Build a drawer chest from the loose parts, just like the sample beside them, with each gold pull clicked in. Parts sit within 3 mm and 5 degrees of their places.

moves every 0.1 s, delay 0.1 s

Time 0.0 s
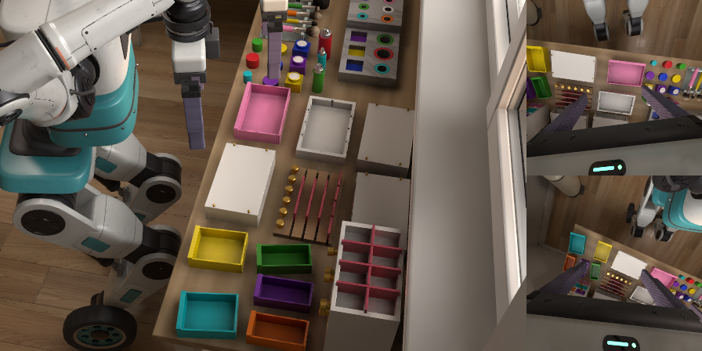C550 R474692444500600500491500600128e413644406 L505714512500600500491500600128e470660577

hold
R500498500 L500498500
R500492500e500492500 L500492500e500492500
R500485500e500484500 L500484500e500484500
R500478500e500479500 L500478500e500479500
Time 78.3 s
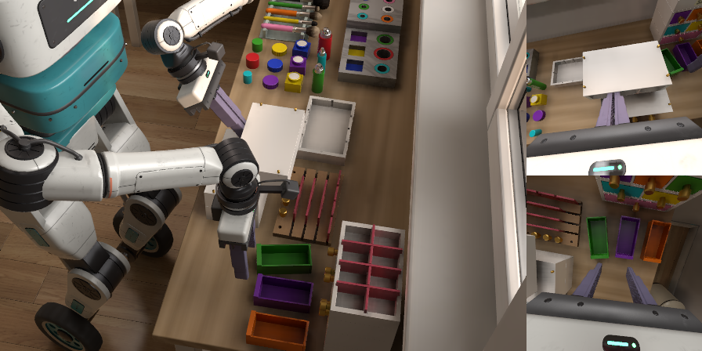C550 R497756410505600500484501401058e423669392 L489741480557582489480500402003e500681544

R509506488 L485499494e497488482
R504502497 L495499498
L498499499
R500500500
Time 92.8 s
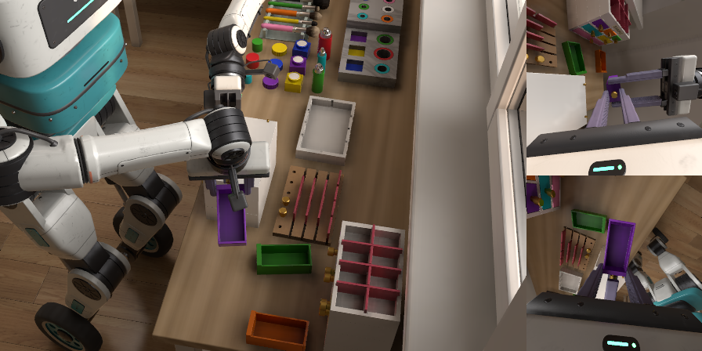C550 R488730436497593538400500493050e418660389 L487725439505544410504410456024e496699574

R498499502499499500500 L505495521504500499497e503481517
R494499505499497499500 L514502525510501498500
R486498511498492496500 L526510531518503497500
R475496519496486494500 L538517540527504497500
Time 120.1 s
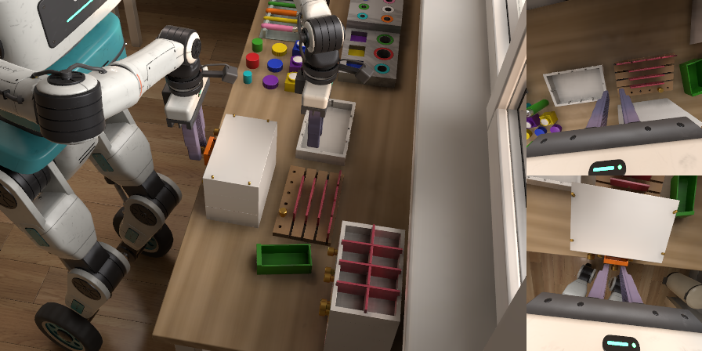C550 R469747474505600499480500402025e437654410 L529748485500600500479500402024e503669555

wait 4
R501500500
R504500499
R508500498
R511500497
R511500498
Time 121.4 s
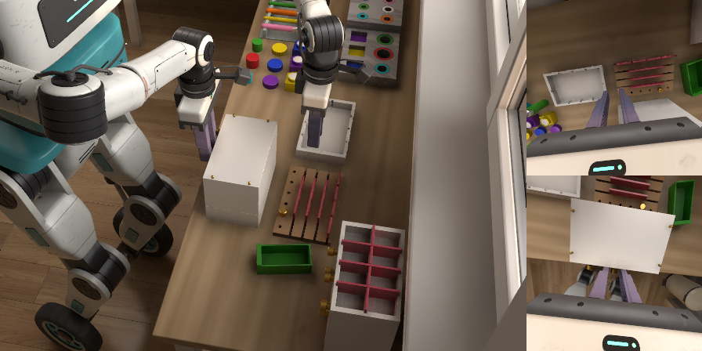C550 R474747473505600499480500402025e438656411 L529748485500600500479500402024e503669555

hold
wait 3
R498499501 L498501496
R495499501 L495503490
R490498502e498494499 L488507478
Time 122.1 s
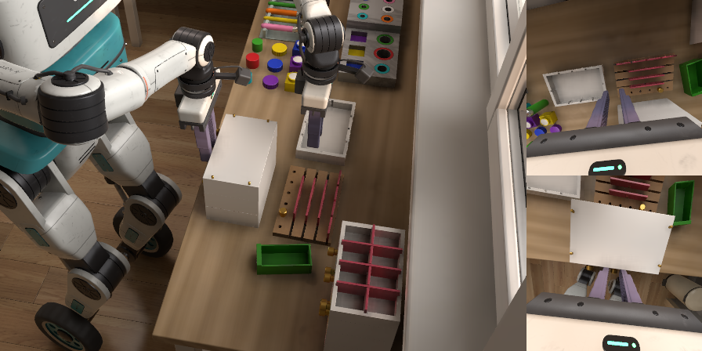C550 R474746473505600499480500402025e437655410 L528748484500600500479500402024e503669553

R486497502 L482511465
R484497497 L477514454
R483498489500499500540 L475516450
R480497475500497500540 L476514453500500500500
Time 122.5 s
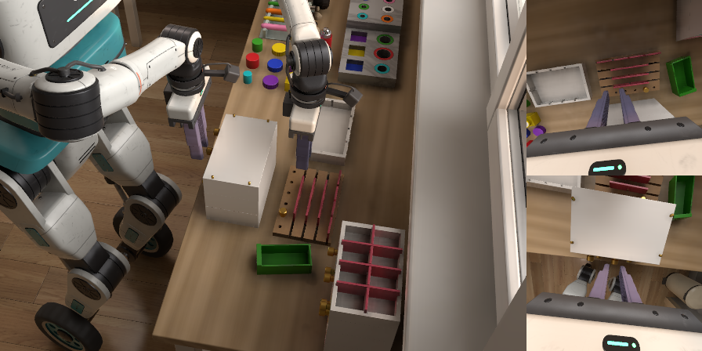C550 R468745472505600499480500402025e435653407 L520753467500600500479500402024e499673536

R479497462500496501540 L479512460
R486499451500496501532 L486508472
R496501444500496500500 L493505485
R505502441500495500500e462503471 L498502495
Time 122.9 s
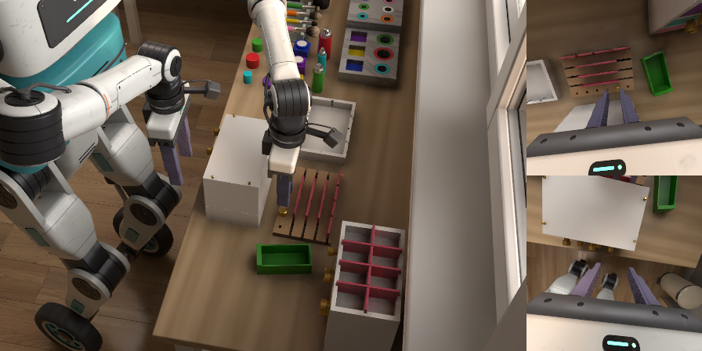C550 R461745454506600500486501401065e419653391 L512758452500600500479500402024e493676523

R511503439499495501500e467503478 L500500499
R520504441499495501500e477506485
R528504445499495500500e487508491
R533503452499496500500e499507498
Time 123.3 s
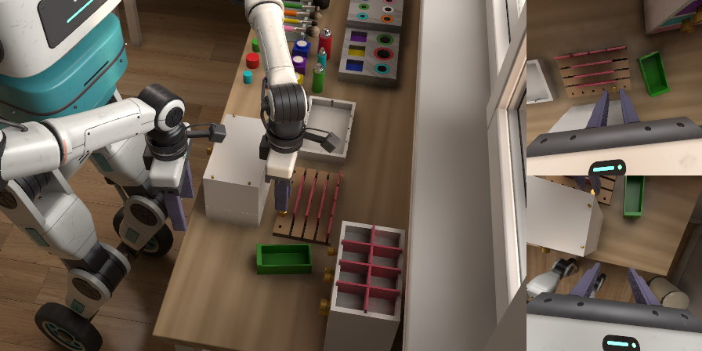C550 R468746429505600500493501400066e409656384 L512758451500600500479500402024e493676523

R533503461499497500500e506506502
R523502476
R512500487499498499500 L500500500
R505500496
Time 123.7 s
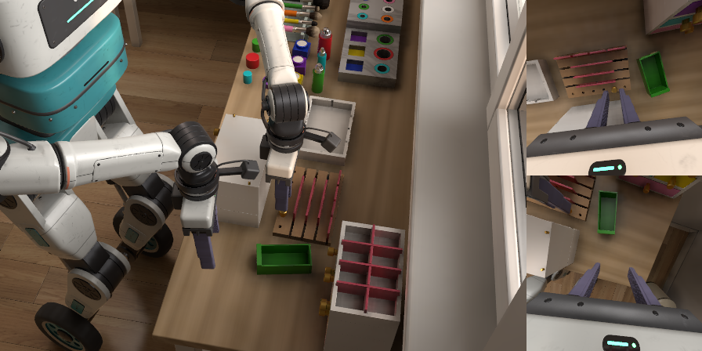C550 R480747414505600500497500400066e411658385 L512758451500600500479500402024e493676523

R502500499
R501500501500500500500
hold
hold
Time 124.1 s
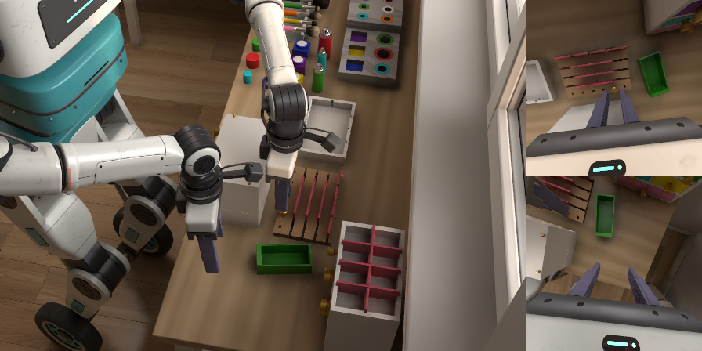C550 R481747414505600500498500400066e411658385 L512758451500600500479500402024e493676523

L500501500
L500504500
L500508500
L500512500
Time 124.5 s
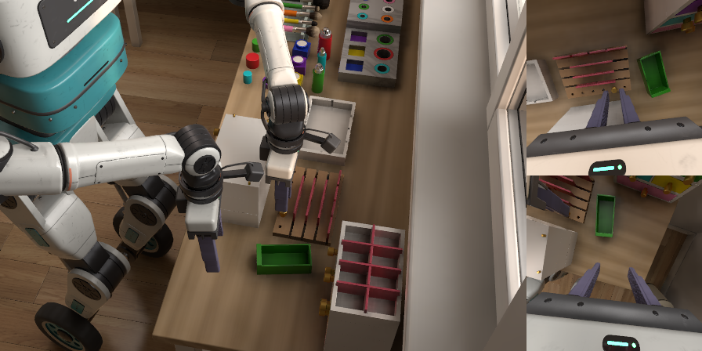C550 R481747414505600500498500400066e411658385 L512760451500600500479500402024e493677522

L500514500
L500514500
L500512500
L500509500
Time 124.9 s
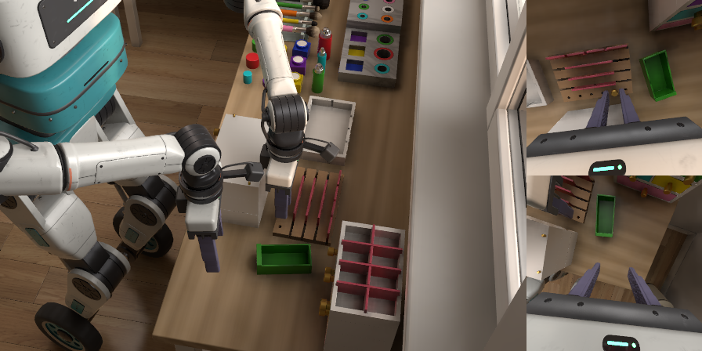C550 R481747414505600500498500400066e411658385 L512766451500600500479500402024e492681522

L500506500
hold
L501501500
L501500500500500500475
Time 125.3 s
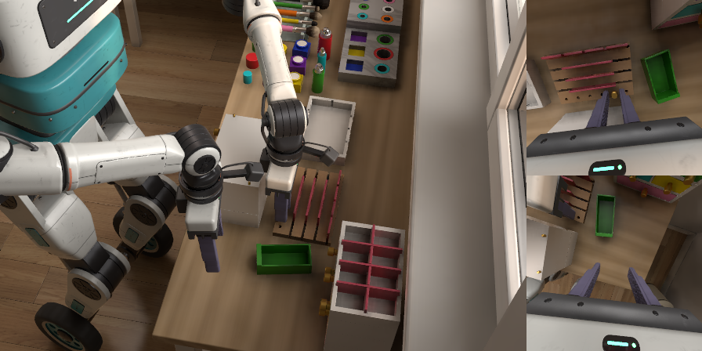C550 R481747414505600500498500400066e411658385 L512767451500600500479500402024e492682521

L500500500
hold
hold
hold
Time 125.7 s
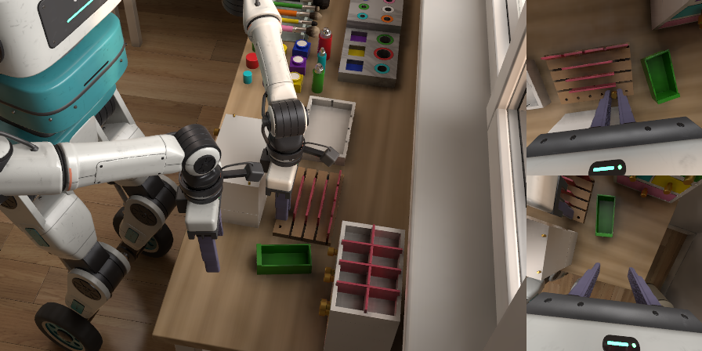C550 R481747414505600500498500400066e411658385 L512767451500600500479500402014e492682521

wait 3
L500498500
L500494500
R503502501 L500486500
R508505504 L500478501499499500500
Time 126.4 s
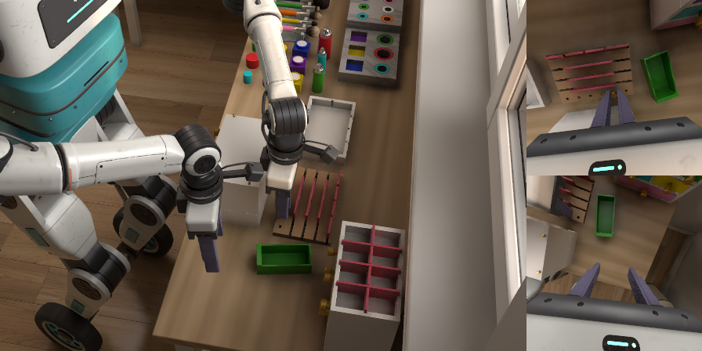C550 R481747414505600500498500400066e412658385 L512764451500600500479500402014e492680522

R520511510500498500500 L500469503494498500500
R530516515500497500500 L499461506490498500500
R535519518500497500500 L500454511485497500500e522474553
R534518517500497499500 L499450515481495501500
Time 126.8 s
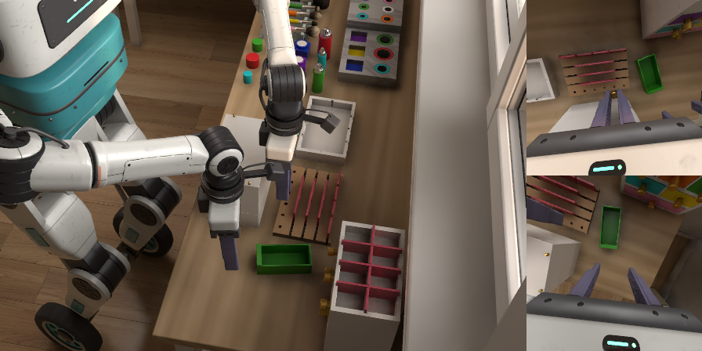C550 R493754420504600500501500400066e423663392 L512748454502599485483486403014e500670538

R524513512500498499500 L497453521479495502500
R512507507 L497460526479495501500
R505502502 L497469531481496501500
L497476532484497502500
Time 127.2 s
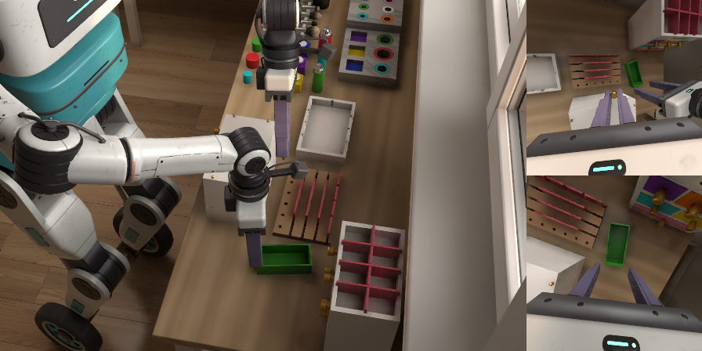C550 R499757423505600501503500400066e429666398 L511730465504590456490456411014e502667570

R500500500 L497486523489498502500
L499494511495499501500
L500499503
L500500501500500500500
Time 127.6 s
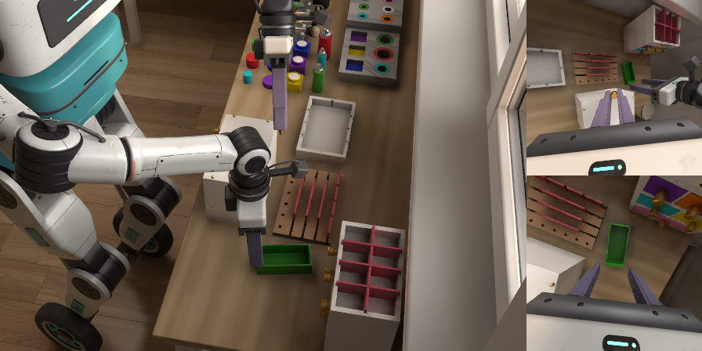C550 R499757423505600501503500400066e429666398 L510726471504585447492447415014e500668582

hold
hold
hold
R500502500
R500504500
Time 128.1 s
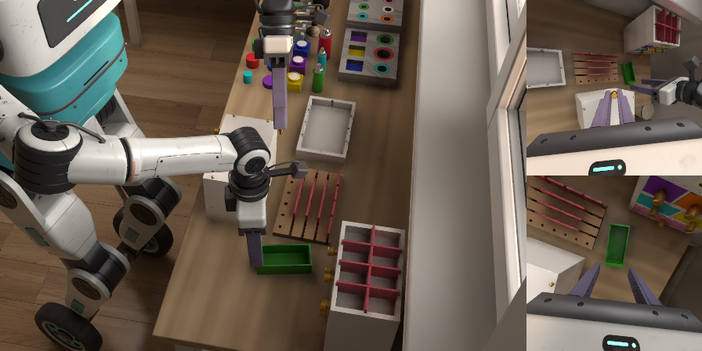C550 R499757423505600501503500400066e429666398 L510726472504584447492447416014e500668582

R500510501
R501515501
R501519500
R501519500
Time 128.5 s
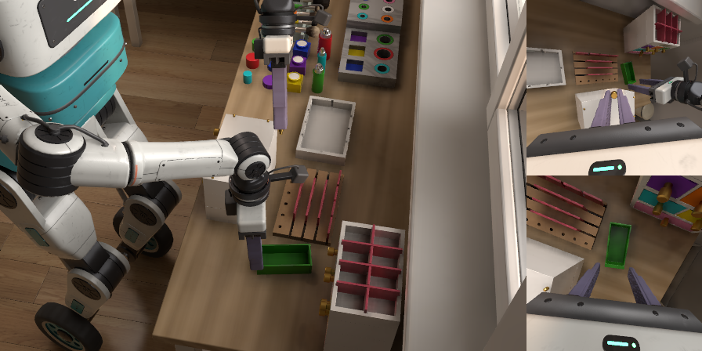C550 R500762424505600501503500400066e430670399 L510726472504585447492447415014e500668582

R501518500
R501514500
R500509500
R500504500
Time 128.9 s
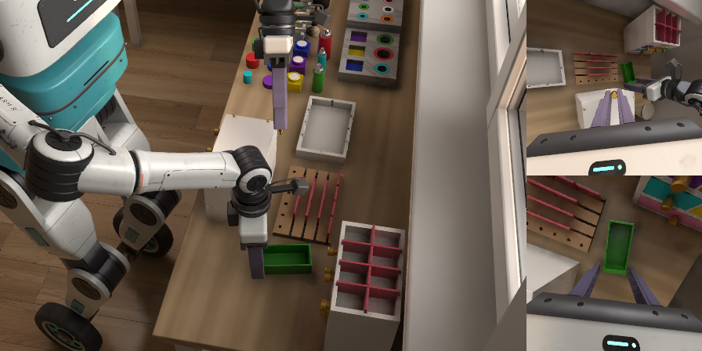C550 R500769424505600501503500400066e431673400 L510726472504585447492447415014e500668582

R500502500
hold
hold
R500500500500500500460
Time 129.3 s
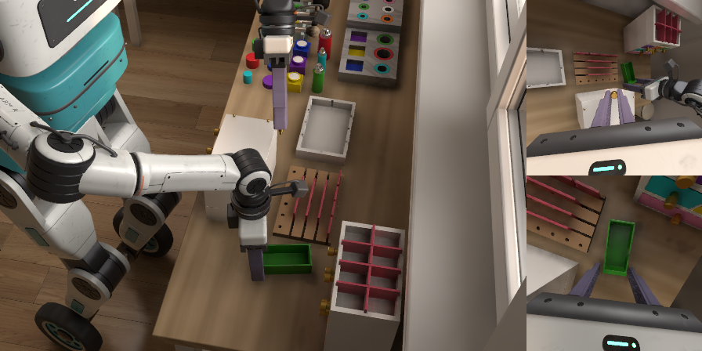C550 R500770424505600500503500400066e431674400 L510726472504585447492447416014e500668582

R500500500500500500460
R500500500500500500460
hold
R500500500500500500460
R500500500500500500490
